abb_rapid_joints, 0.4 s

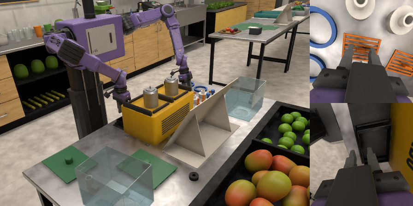R joints 95 22 50 122 -91 -64 31, 312 -66 54, 0 0 -100, 100 0 0, 30. L joints 125 64 4 108 -104 -28 61, 422 432 27, 25 1 -97, 5 -100 0, 40. Torso joints 784. Base. Camera 1255 -886 718, -58 68 -45, 77 64 -4
T_ROB_R: MoveAbsJ [95.2,22.4,49.6,121.9,-90.6,-64.4,30.7], vmax, fine, tool0;
T_ROB_R: g_MoveTo 29.9;
T_ROB_L: MoveAbsJ [124.7,63.7,3.9,107.8,-104.5,-27.6,61.2], vmax, fine, tool0;
T_ROB_L: g_MoveTo 39.9;
Set_torso [784.4];
Set_base [0.0,0.0,0.0];

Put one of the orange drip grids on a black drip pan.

T_ROB_R: MoveAbsJ [95.4,22.5,49.6,122.0,-90.5,-64.4,30.6], vmax, fine, tool0;
T_ROB_L: MoveAbsJ [121.5,63.7,5.9,106.6,-106.8,-26.7,62.8], vmax, fine, tool0;
